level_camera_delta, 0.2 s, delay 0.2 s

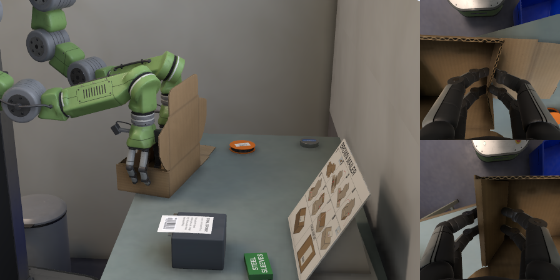R -169 693 1568, 0 100 0, 33 0 94, 35, tips 18 -23 146, 18 28 146, -18 27 146, -18 -23 145. L -100 701 1760, 4 100 -1, 33 0 94, 0, tips 18 6 146, 18 -7 145, -18 -9 145, -18 5 145. Base. Camera 1519, 0 35 94, 100 0 0

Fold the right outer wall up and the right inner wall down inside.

R499506494500500500478t500509497i500486497m500487497r500513496 L499512501501500501500t500488494i500517493m500516493r500485493 B500500500
